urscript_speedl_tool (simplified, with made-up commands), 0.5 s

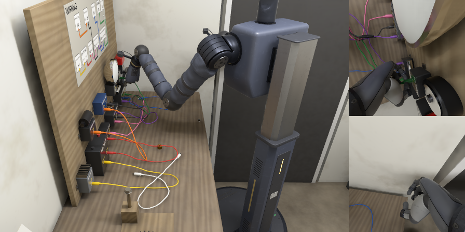R 164 566 1566, -53 84 -6, 17 18 97, 11, tips 17 28 107, 17 66 108, 6 43 74, -10 41 66, -21 39 59. L -276 608 1439, -54 45 71, 0 -85 53, 0, tips 16 -39 106, 18 -60 108, 7 -45 63, -10 -42 56, -22 -42 51. Base. Camera 781, 1 51 86, 100 -1 0

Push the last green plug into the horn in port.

right: speedl(in_tool([0.000, 0.000, 0.000, 0.00, 0.00, 0.00]), a=5)
right: rq_move(225)
right: set_thumb([0.000, 0.000, 0.000])
right: set_index([0.000, 0.000, 0.000])
right: set_middle([0.000, 0.000, 0.000])
right: set_ring([0.000, 0.000, 0.000])
right: set_little([0.000, 0.000, 0.000])
left: speedl(in_tool([0.000, 0.000, 0.000, 0.00, 0.00, 0.00]), a=5)
left: rq_move(224)
left: set_thumb([-0.005, 0.062, 0.028])
left: set_index([-0.009, -0.051, 0.025])
left: set_middle([0.000, 0.003, 0.022])
left: set_ring([0.000, 0.003, 0.021])
left: set_little([0.002, 0.005, 0.013])
set_base([0.000, 0.000, -0.002])
